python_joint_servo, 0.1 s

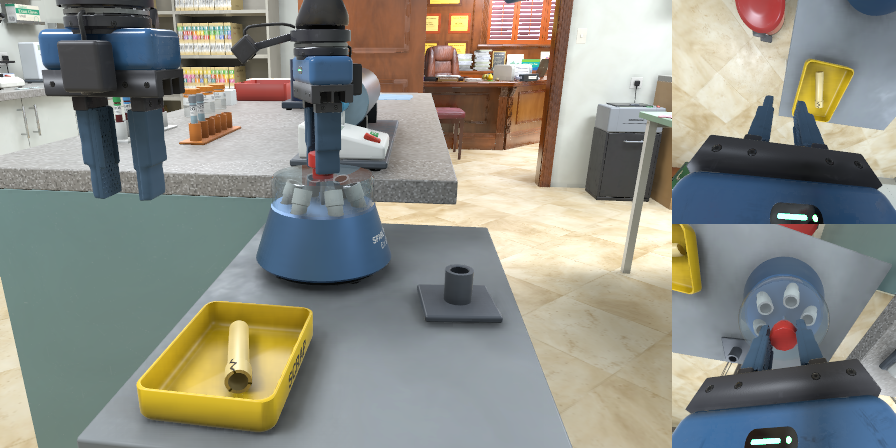R joints -26 42 48 0 -91 167, 609 43 140, 0 0 -100, 63 -78 0, 35. L joints 7 45 47 0 -92 96, 678 295 163, 0 0 -100, -97 -23 0, 31. Torso joints 816. Base. Camera 345 634 271, 37 -88 -31, -92 -38 0
right.servo_j([-0.456, 0.738, 0.845, -0.001, -1.587, 2.914])
right.gripper.move(0.035)
left.servo_j([0.130, 0.791, 0.817, -0.004, -1.605, 1.672])
left.gripper.move(0.031)
torso.move(0.816)
base.move(0.000, 0.000, 0.000)

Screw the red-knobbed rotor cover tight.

right.servo_j([-0.459, 0.735, 0.850, -0.009, -1.584, 2.917])
right.gripper.move(0.050)
left.servo_j([0.130, 0.792, 0.816, -0.004, -1.605, 1.672])
